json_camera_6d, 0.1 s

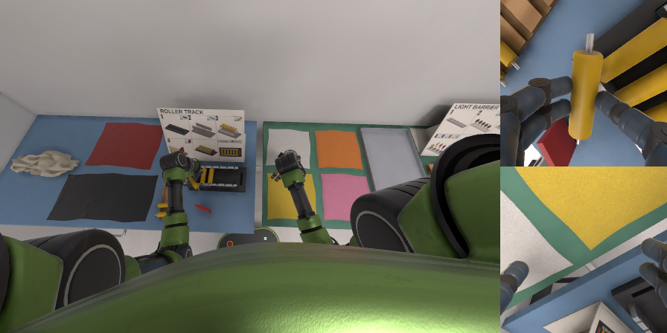R 151 11 912, -11 33 94, -55 77 -33, 99, tips 0 -59 145, 12 58 147, -12 57 146. L -285 71 915, -22 54 81, 69 -50 52, 18, tips 0 18 145, 12 -17 146, -12 -17 147. Base. Head -9 66. Camera 1764, 0 -41 -91
{"right": {"position": [0.151, 0.011, 0.912], "rotation": [0.829, 0.551, -0.091, -0.547, 0.768, -0.332], "gripper": 0.099, "thumb": [0.000, -0.059, 0.145], "index": [0.012, 0.058, 0.147], "middle": [-0.012, 0.057, 0.146]}, "left": {"position": [-0.285, 0.071, 0.915], "rotation": [-0.686, -0.676, 0.269, 0.695, -0.498, 0.519], "gripper": 0.018, "thumb": [0.000, 0.018, 0.145], "index": [0.012, -0.017, 0.146], "middle": [-0.012, -0.017, 0.147]}, "base": [0.000, 0.000, 0.000], "head": [-0.149, 1.149]}

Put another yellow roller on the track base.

{"right": {"position": [0.150, 0.011, 0.912], "rotation": [0.829, 0.551, -0.091, -0.547, 0.768, -0.332], "gripper": 0.100, "thumb": [0.000, -0.059, 0.145], "index": [0.012, 0.058, 0.147], "middle": [-0.012, 0.058, 0.146]}, "left": {"position": [-0.252, 0.060, 0.922], "rotation": [-0.519, -0.791, 0.322, 0.811, -0.338, 0.477], "gripper": 0.003, "thumb": [0.000, 0.003, 0.139], "index": [0.012, -0.006, 0.142], "middle": [-0.012, -0.005, 0.142]}, "base": [0.000, 0.000, 0.000], "head": [-0.149, 1.149]}
